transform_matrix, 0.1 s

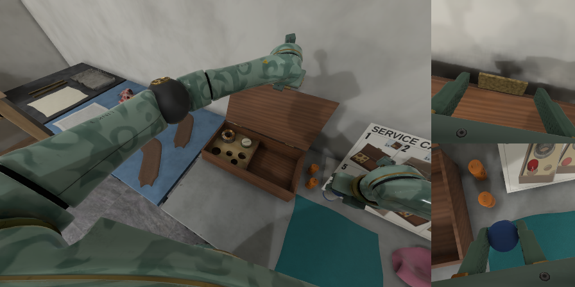R 399 -316 145, 37 -12 -92, -28 -96 1, 36. L 700 -95 326, 79 -21 -57, -27 -96 -2, 88. Base. Head 14 52. Camera 132 18 609, 60 16 -78, 25 -97 0
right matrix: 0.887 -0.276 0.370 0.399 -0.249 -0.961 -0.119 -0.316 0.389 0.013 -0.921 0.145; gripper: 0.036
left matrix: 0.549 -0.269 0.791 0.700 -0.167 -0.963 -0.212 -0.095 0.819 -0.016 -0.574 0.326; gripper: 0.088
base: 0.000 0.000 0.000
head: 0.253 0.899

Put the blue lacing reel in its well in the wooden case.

right matrix: 0.887 -0.276 0.371 0.399 -0.249 -0.961 -0.120 -0.315 0.389 0.014 -0.921 0.145; gripper: 0.026
left matrix: 0.574 -0.270 0.773 0.663 -0.176 -0.963 -0.205 -0.073 0.800 -0.018 -0.600 0.340
head: 0.253 0.898
